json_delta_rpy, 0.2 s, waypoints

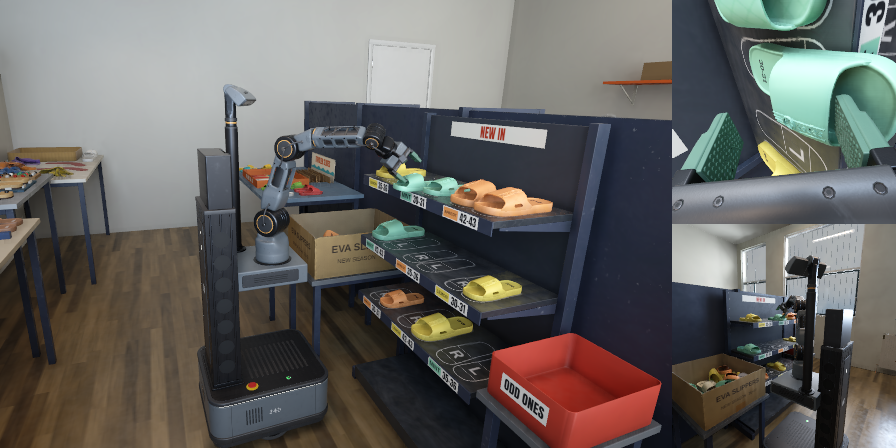R 494 -317 1136, 77 -7 -63, -63 -3 -77, 83. Base. Camera -403 -1671 1375, 39 88 -27, 92 -40 3

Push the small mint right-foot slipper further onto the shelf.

{"arm": {"position": {"x": 14.7, "y": -3.1, "z": -0.7}, "rotation": {"roll": 3.5, "pitch": -4.4, "yaw": 0.9}}}
